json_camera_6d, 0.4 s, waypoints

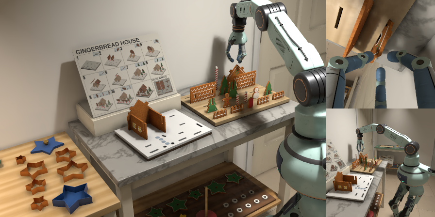R 381 -254 1876, 4 90 44, -49 -37 79, 28, tips 0 -22 147, 19 11 146, -19 11 146. Camera 1628, -5 -90 -44
{"arm": {"position": [0.381, -0.254, 1.876], "rotation": [-0.869, 0.253, -0.425, -0.492, -0.367, 0.789], "gripper": 0.028, "thumb": [0.000, -0.022, 0.147], "index": [0.019, 0.011, 0.146], "middle": [-0.019, 0.011, 0.146]}}

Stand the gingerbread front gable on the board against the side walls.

{"arm": {"position": [0.383, -0.216, 1.895], "rotation": [-0.872, 0.256, -0.416, -0.486, -0.364, 0.795], "gripper": 0.028, "thumb": [0.000, -0.022, 0.147], "index": [0.019, 0.011, 0.146], "middle": [-0.019, 0.011, 0.146]}}
